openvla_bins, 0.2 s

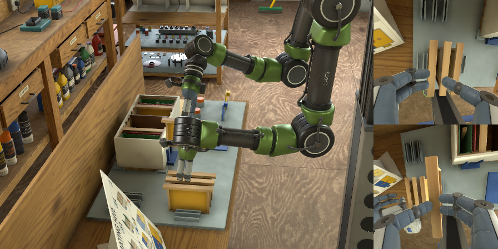R -2 -11 1715, -14 92 36, 16 -34 93, 10, tips 0 -14 129, 12 13 130, -12 13 130. L -2 147 1625, -7 76 64, 18 -62 76, 20, tips 0 19 129, 12 -18 130, -12 -18 131. Base. Camera 1089, -4 -87 -49

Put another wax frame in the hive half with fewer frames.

114 109 157 126 128 129 0 128 128 128 128 128 128 128 128 128 129 128 128 128 128 128 39 128 128 128 128 128 128 128 128 128 128 128 128
